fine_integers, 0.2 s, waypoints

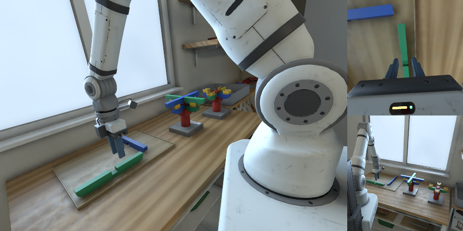R 520 -47 87, 0 -1 -100, -92 38 0, 33. Base. Camera 150 319 371, 36 -87 -35, -93 -35 -11
51953,-4686,8716,17450,-26106,101,3321,0,0,0

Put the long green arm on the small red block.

52330,-4205,7592,17485,-26158,88,3321,6,-3,-2
